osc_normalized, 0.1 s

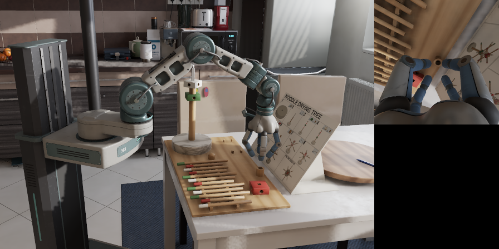R 610 238 856, -1 0 -100, 96 27 -1, 41, tips 0 -30 157, 30 0 157, 0 30 157, -30 0 157. Base. Camera 817 -1087 1439, -34 88 -34, 93 36 1

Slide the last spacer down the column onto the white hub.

[0.003, -0.003, -0.023, 0.000, 0.000, 0.000, 0.47, 0.000, 0.000, 0.000, 0.000, 0.000, 0.000, 0.000, 0.000, 0.000, 0.000, 0.000, 0.000, 0.000, 0.000, 0.000]
